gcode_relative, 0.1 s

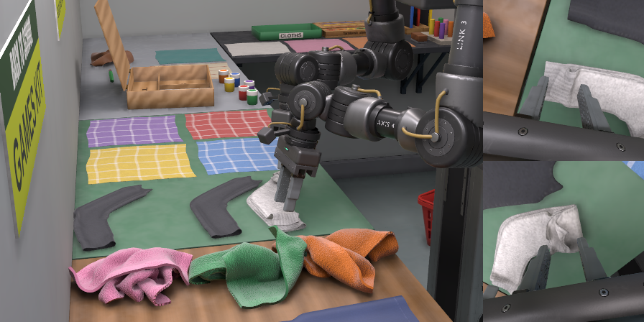R 296 -110 861, 12 12 -99, -69 -70 -17, 38. L 353 84 854, 24 2 -97, 10 -99 1, 40. Base. Camera 705 1404 1437, -18 -92 -34, -98 20 -1

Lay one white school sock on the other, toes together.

T1 G91 G1 X-1.9 Y-2.8 Z-2.0 A2.0 B-2.3 C0.0 S37.7
